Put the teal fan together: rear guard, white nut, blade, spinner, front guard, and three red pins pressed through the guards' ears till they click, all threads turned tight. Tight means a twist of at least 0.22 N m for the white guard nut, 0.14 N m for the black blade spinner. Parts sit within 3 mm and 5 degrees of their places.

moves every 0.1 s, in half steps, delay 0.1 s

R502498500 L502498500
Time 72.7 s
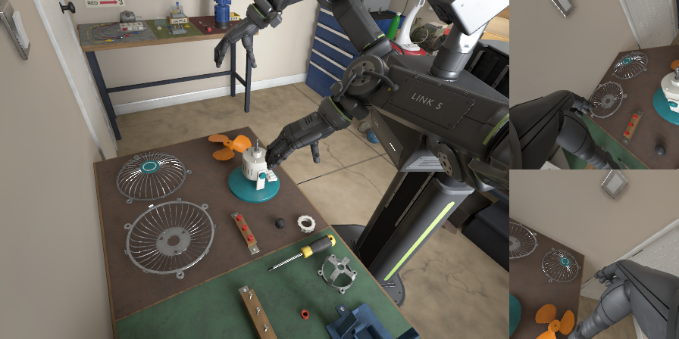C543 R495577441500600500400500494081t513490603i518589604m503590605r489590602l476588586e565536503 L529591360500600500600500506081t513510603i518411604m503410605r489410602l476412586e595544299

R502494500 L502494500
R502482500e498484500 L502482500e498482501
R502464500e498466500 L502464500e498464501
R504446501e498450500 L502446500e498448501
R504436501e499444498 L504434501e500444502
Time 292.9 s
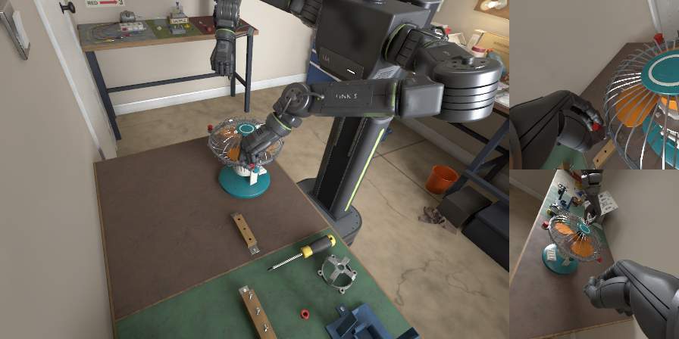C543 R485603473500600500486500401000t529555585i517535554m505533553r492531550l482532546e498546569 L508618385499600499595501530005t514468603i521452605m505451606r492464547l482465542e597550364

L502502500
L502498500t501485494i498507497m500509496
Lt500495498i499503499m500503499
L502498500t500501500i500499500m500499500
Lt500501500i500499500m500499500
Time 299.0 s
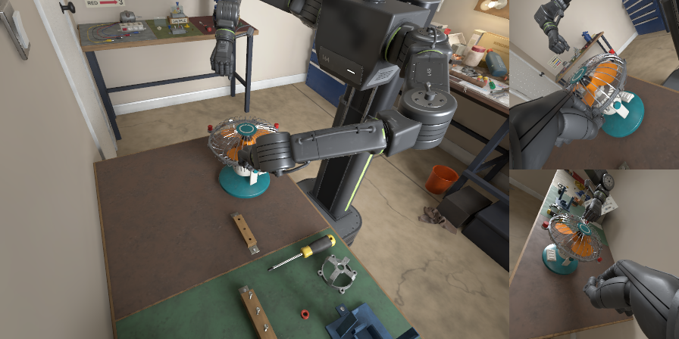C543 R485603473500600500486500401000t529555585i517535554m505533553r492531550l482532546e499546569 L511622381496599512533512406000t529446585i517465553m504466554r491468550l481469546e589567367

L505512503
L507514504
L507518504
L505520503
L503524503
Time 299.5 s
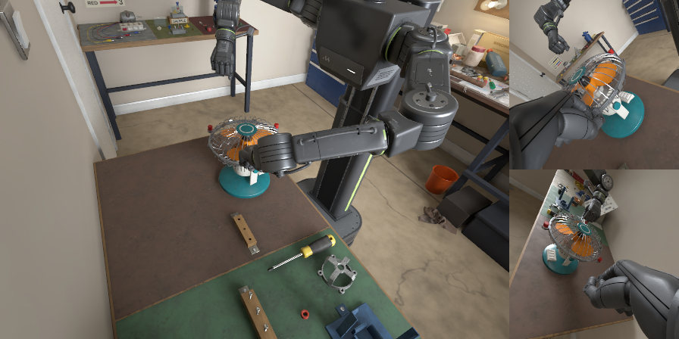C543 R485603473500600500486500401000t529555585i517535554m505533553r492531550l482532546e498546569 L511623382495599512533513407000t529446585i517465553m504467553r491468550l481469546e589568367

hold
L502516500
Lm501500502
hold
L502508499
L502494500m500499502
L502468499497496495500
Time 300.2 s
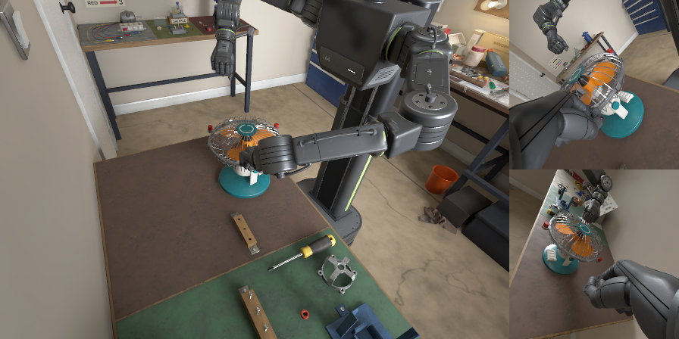C543 R485603473500600500486500401000t529555585i517535554m505533553r492531550l482532546e498546569 L511624382494599512533513406000t529446585i517465553m505467554r491468550l481469546e589569367

L504434499497490497500e517460490
L523408483495476497500e546444481
L555408454491456496500m500500499
L580422425489440493500
L597442407490432491500
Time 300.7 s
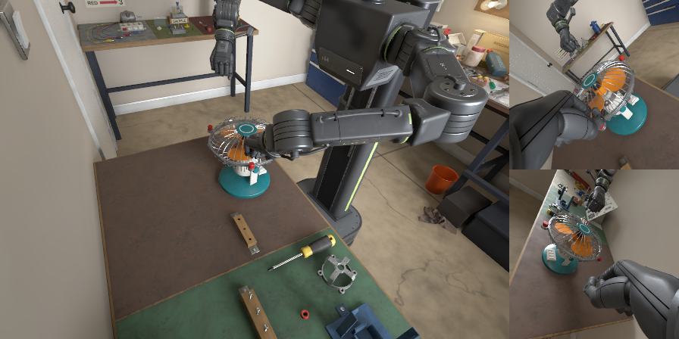C543 R485603473500600500486500401000t529555585i517535554m505533553r492531550l482532546e499546569 L516610377496600507549508413000t529446585i517465553m505466555r491468550l481469546e597561364

L595458406492438492500
L582468419494450492500e594482497
L559478445495468495500e562486501
L532486471
hold
